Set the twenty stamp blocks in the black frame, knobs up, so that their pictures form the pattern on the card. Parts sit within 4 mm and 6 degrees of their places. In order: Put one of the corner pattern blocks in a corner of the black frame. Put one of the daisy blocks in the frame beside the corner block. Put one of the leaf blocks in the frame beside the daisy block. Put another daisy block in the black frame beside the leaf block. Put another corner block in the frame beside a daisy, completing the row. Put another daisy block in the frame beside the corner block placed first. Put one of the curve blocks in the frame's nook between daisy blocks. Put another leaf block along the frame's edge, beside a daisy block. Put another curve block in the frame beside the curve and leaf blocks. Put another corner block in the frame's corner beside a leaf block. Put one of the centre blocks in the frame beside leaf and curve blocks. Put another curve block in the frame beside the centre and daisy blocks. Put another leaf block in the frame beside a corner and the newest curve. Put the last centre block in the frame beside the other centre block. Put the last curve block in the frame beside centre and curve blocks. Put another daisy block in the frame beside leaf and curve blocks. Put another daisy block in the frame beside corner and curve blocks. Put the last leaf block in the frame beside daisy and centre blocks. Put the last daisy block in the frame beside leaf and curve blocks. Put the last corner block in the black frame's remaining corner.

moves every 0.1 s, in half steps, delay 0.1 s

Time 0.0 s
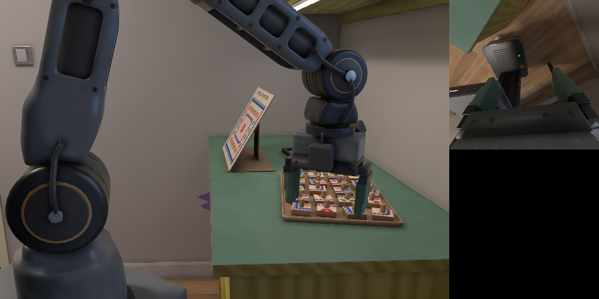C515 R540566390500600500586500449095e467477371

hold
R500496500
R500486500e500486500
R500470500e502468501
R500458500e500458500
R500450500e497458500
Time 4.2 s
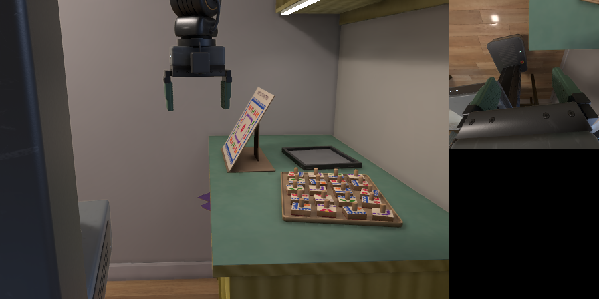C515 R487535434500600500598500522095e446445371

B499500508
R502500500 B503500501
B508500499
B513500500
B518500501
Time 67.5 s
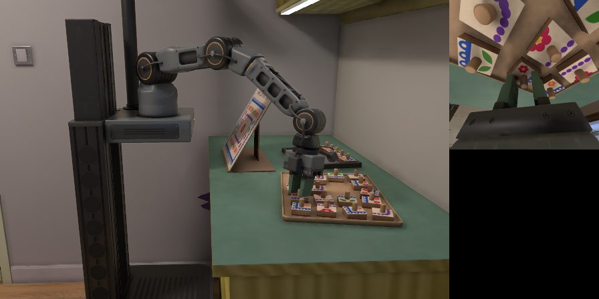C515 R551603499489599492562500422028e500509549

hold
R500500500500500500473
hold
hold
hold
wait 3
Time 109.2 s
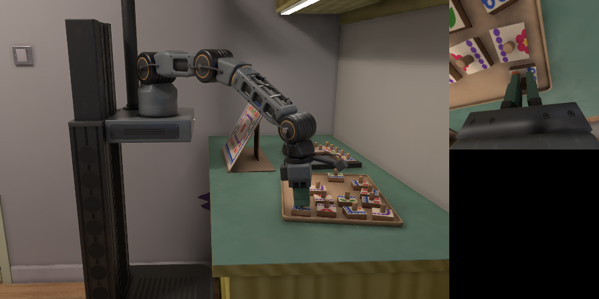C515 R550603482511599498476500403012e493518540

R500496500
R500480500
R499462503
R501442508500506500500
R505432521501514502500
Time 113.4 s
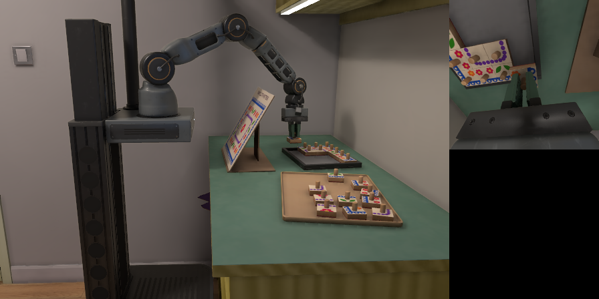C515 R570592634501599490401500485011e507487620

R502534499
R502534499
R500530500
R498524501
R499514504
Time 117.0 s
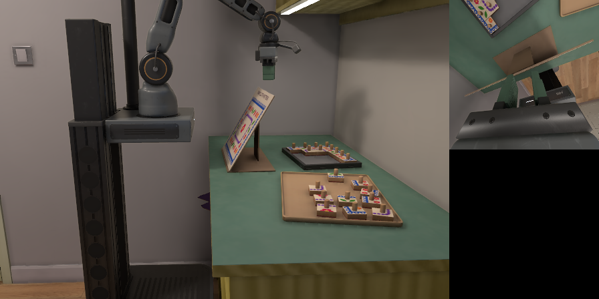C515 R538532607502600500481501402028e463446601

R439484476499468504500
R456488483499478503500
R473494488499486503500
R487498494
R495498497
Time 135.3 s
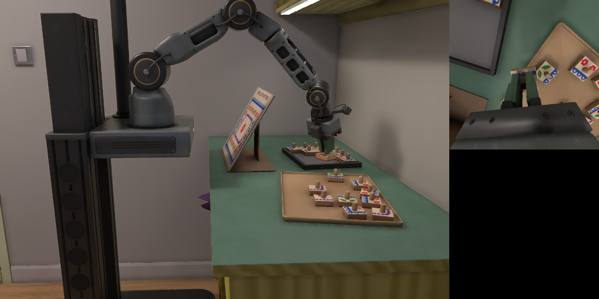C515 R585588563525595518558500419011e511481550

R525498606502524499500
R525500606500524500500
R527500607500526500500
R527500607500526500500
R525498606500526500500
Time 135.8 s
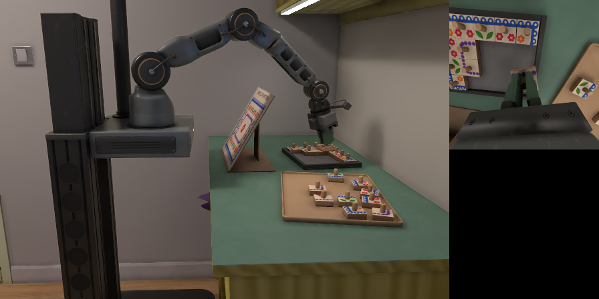C515 R592588592528595511538500407011e513488567

R522502596502528499500
R519506582502526499500
R515510556502520499500
R510512535500514500500
R503510516500508500500
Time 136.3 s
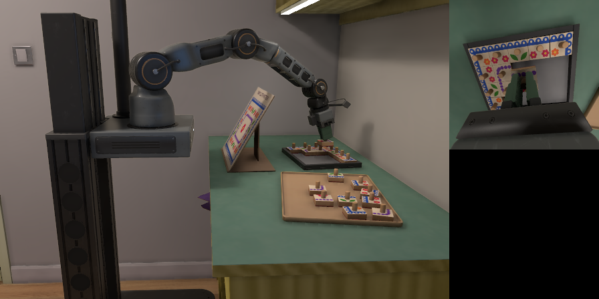C515 R597589614530595505517500401011e513502580

R502508506
R501504502
hold
hold
hold
hold
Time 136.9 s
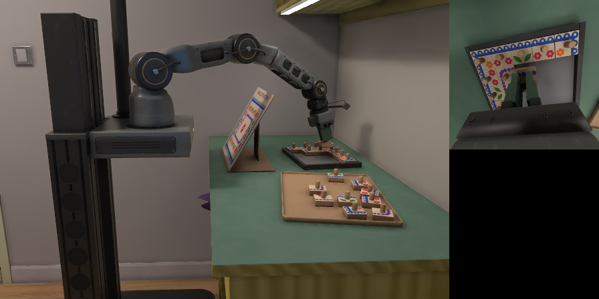C515 R598591615530595505515500401011e514505581

hold
hold
R499500498
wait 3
R501514497500498500500
R501528497
R501534497
R500534500
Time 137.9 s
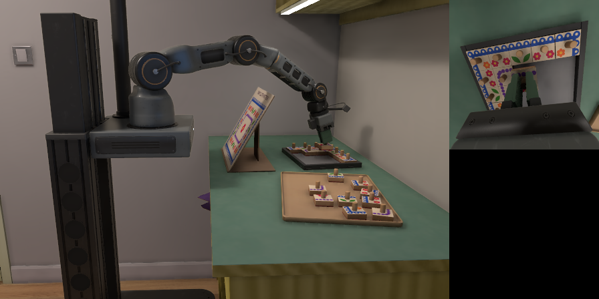C515 R598594615530595505516500401011e514507581

R500530500
R501524502
R504512505
R504508505
R503504503
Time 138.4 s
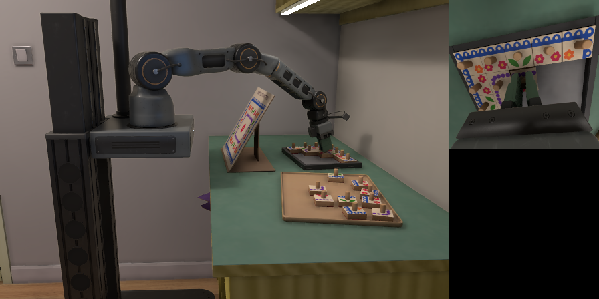C515 R598601615530595505516500401011e515514582

R500506500
hold
hold
R500502500500500500517
hold
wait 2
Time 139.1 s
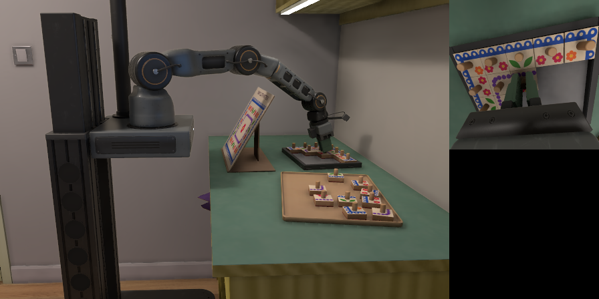C515 R598602616530595505516500401011e515515582

hold
hold
hold
hold
R500490500
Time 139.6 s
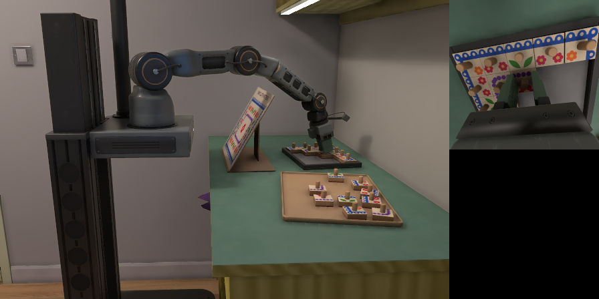C515 R598602616530595505516500401028e515515582

R500472500
R499458485500502500500
R501452460499504498500
R502464430499506498500
R499482403499508498500
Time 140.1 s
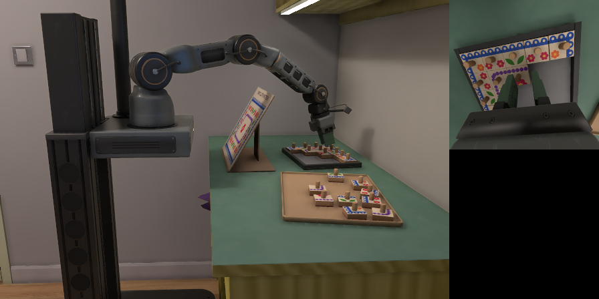C515 R599593610531595504514500401028e515506580

R500496388501510497500
R502500386501512497500
R500500388500510500500
R500500388499510498500
R500500388499510498500
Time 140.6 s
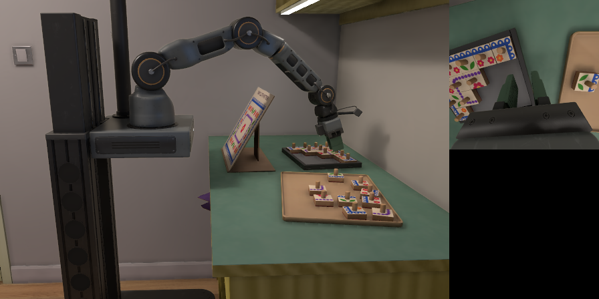C515 R599592580533594502504500400028e516494566

R500500388499510498500
R502500386499510498500
R502500386499510498500
R500500388499510498500
R500500388499510498500
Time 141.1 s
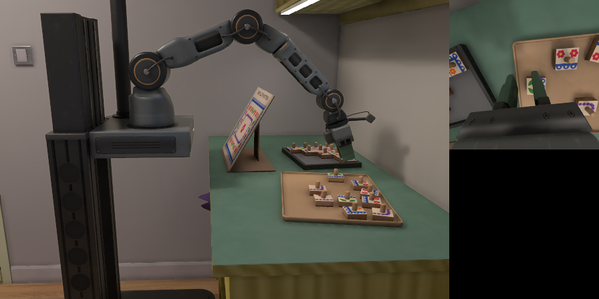C515 R599592549535594499495500400028e516490551

R500500388499512498500
R500500388499512498500
R500498388499510498500
R500500386499510496500
R502500386499510496500
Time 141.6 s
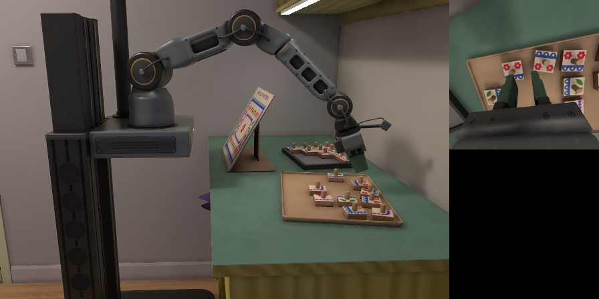C515 R599592518536593495485500401028e515492536

R500500388499510498500
R500498388499510498500
R500500388499510498500
R500502394497510499500
R499506410497510497500
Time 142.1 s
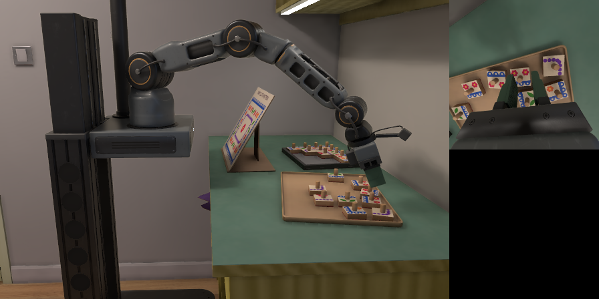C515 R599592487538592491476501403028e514500521

R500510430499510496500
R501514451499508498500
R501516472
R501512489
hold
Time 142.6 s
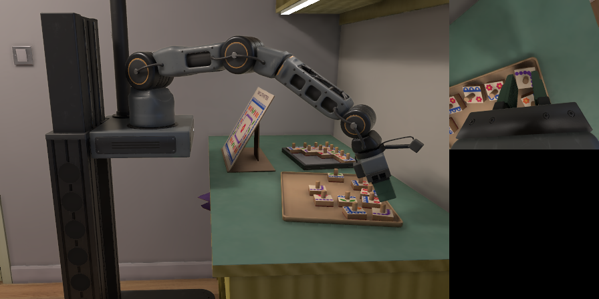C515 R599595472538592488470500405028e513510513

hold
R500500500
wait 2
R500510500
R498520501
R498524501
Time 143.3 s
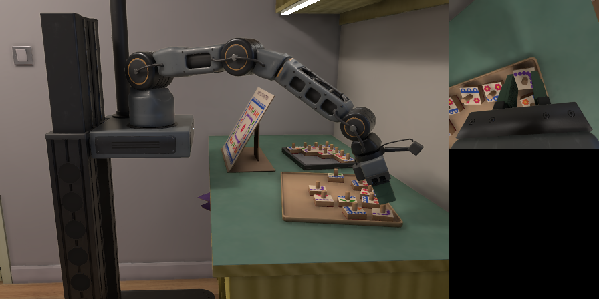C515 R599597472538591488470500405028e513511513

R500522500
R500518500
R500512500
R500506500
hold
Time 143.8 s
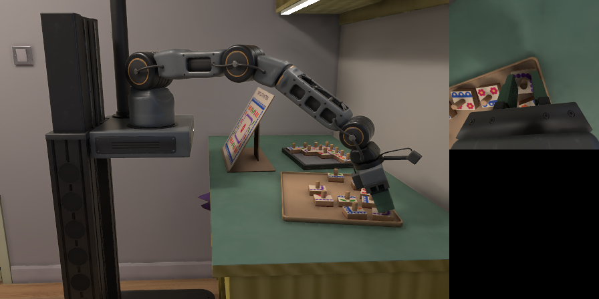C515 R599602472538591488470500405028e513515513

hold
R501500502500500500472
hold
R500500500
hold
hold
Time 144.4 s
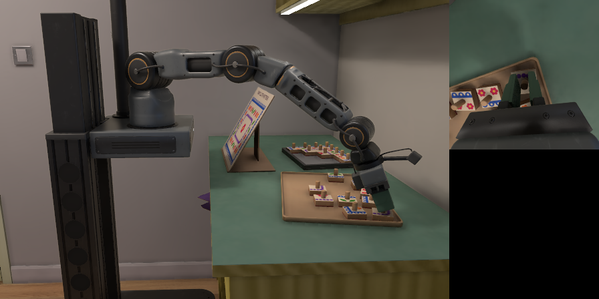C515 R599602472538591488470500405014e513516513

hold
R500496500
R500482500
R501462502
R499442509500498500500
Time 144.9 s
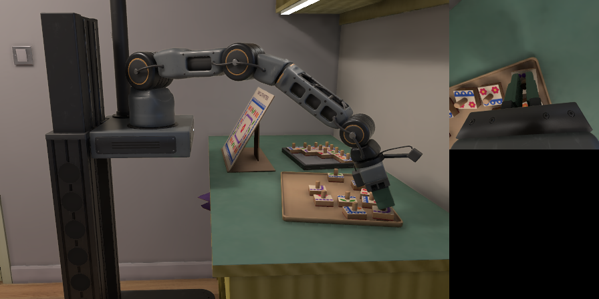C515 R599599472539591488470500405011e513514513

R499432522500494500500
R499450555500492500500
R502476588500490500500
R501492605501490502500
R500498608501490502500
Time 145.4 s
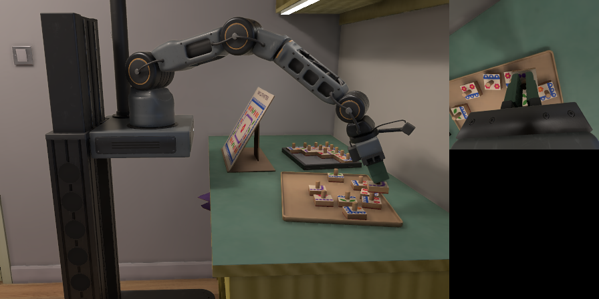C515 R599587487539591490476500403011e513498519

R502500607502490499500
R502500607502490499500
R500500608500490500500
R501500605500490500500
R501500605500490500500
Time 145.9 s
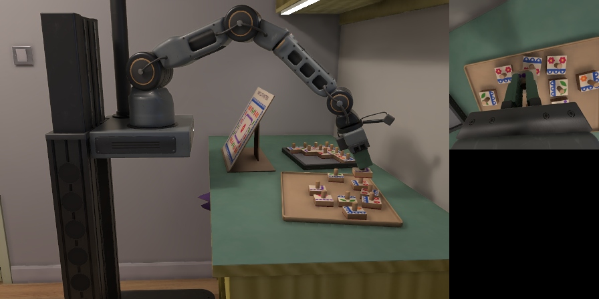C515 R599587516540591494485500401011e514489532

R501500605500490500500
R500500608501488502500
R500500608501488502500
R500500608502490499500
R500500608502490499500
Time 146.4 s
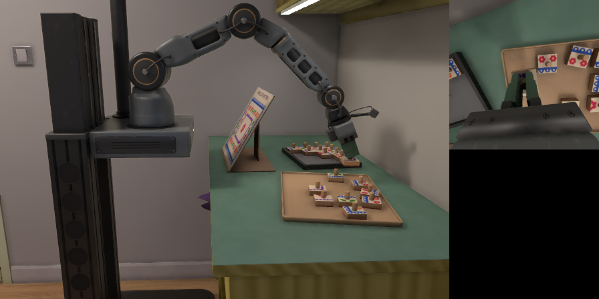C515 R599587545540592498495500400011e514487546

R501498605500490500500
R501500605500490500500
R500500608500490500500
R500500606500490500500
R501500605500490500500
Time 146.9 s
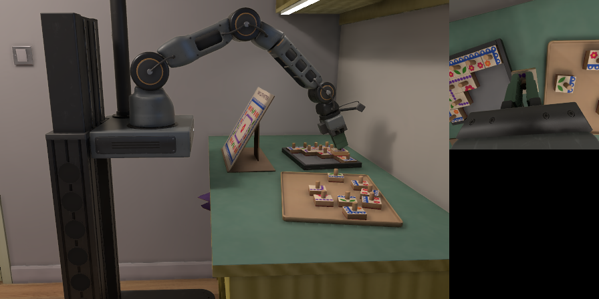C515 R600587575540592502505500400011e514488561

R501500603500490500500
R500502595502490499500
R501506578502490499500
R500510557500490500500
R499514536500494500500
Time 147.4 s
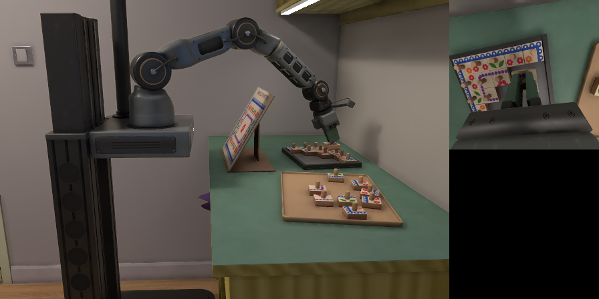C515 R600588600540592506514500401011e513494573

R501510516
R500506506
R501502502
hold
hold
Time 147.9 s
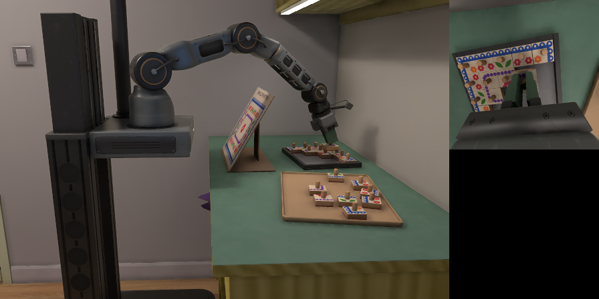C515 R600590603540592506516500401011e514497575

R499500498
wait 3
R502514499
R502528499
R500536500
R500532500
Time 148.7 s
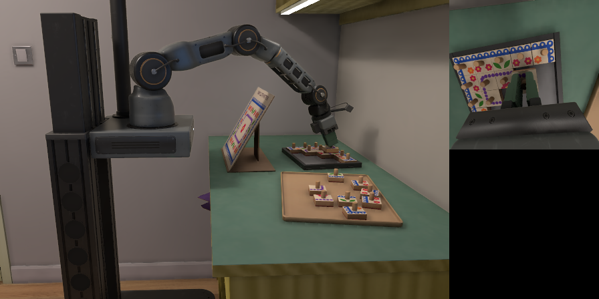C515 R600593603540592506516500401011e515500576

R500528500
R500522500
R503514503
R506506504
R503506503
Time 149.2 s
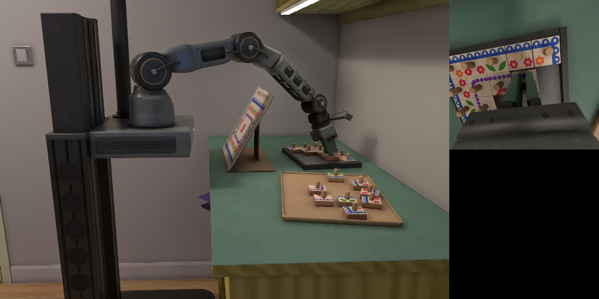C515 R600600603540592506515500401011e516505576

R501506502
hold
hold
R500500500500500500517
hold
hold
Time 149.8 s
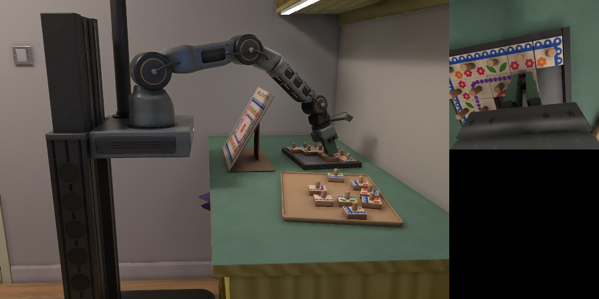C515 R601601604540592506516500401011e516506576

hold
hold
hold
R500492500
R500476500
R498460488501502502500
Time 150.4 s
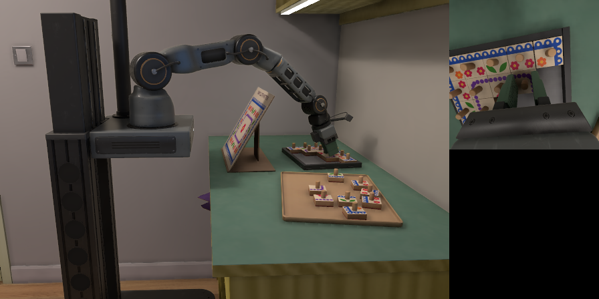C515 R601601604540592506516500401028e516506576

R492454471499506504500
R490462446498510507500
R487482422498512507500
R483496405499514509500
R481500399499514509500
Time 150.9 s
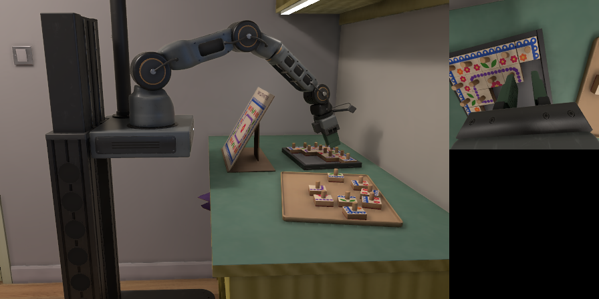C515 R599591593536593503509500400028e515495571

R482500403501514508500
R481500405501514510500
R480502403499514511500
R482502403499514509500
R484506408499514509500
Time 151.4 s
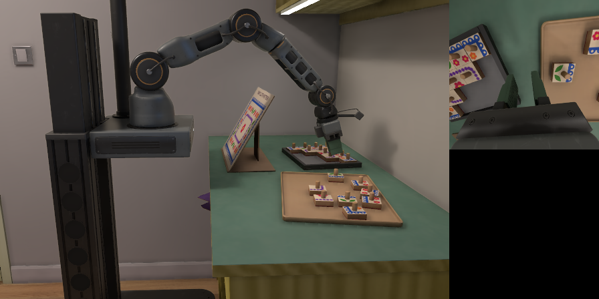C515 R593591566528596499496500400028e515489558

R484510421501514508500
R487516443501512508500
R492520465500510506500
R498520482499506504500
R500512494
